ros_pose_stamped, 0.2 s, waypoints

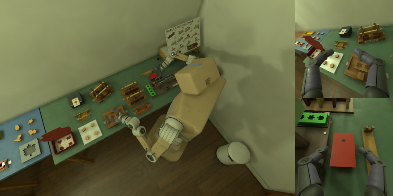R 464 -292 22, 34 69 -64, 89 -45 0, 76, tips 0 -47 146, 0 45 147. L 482 339 240, 92 10 -37, -1 -96 -28, 51, tips 0 34 145, 0 -33 146. Base. Camera 31 510 1303, 24 -38 -89, -84 -55 1
right_pose: {position: {x: 0.4643, y: -0.2922, z: 0.0219}, orientation: {x: -0.772, y: -0.475, z: -0.359, w: 0.224}}
right_gripper: {position: 0.0759}
right_thumb: {thumb_x: 0.0000, thumb_y: -0.0475, thumb_z: 0.1460}
right_index: {index_x: 0.0000, index_y: 0.0450, index_z: 0.1466}
left_pose: {position: {x: 0.4816, y: 0.3389, z: 0.2404}, orientation: {x: -0.823, y: 0.082, z: -0.550, w: 0.114}}
left_gripper: {position: 0.0509}
left_thumb: {thumb_x: 0.0000, thumb_y: 0.0340, thumb_z: 0.1454}
left_index: {index_x: 0.0000, index_y: -0.0335, index_z: 0.1464}
base: {forward: 0.0000, left: 0.0000, turn_left: 0.000}

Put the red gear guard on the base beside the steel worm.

right_pose: {position: {x: 0.4643, y: -0.2922, z: 0.0179}, orientation: {x: -0.770, y: -0.478, z: -0.358, w: 0.224}}
right_gripper: {position: 0.0689}
right_thumb: {thumb_x: 0.0000, thumb_y: -0.0454, thumb_z: 0.1460}
right_index: {index_x: 0.0000, index_y: 0.0400, index_z: 0.1465}
left_pose: {position: {x: 0.4810, y: 0.3392, z: 0.2405}, orientation: {x: -0.824, y: 0.085, z: -0.550, w: 0.110}}
left_gripper: {position: 0.0519}
left_index: {index_x: 0.0000, index_y: -0.0336, index_z: 0.1464}
base: {forward: 0.0001, left: -0.0002, turn_left: 0.001}
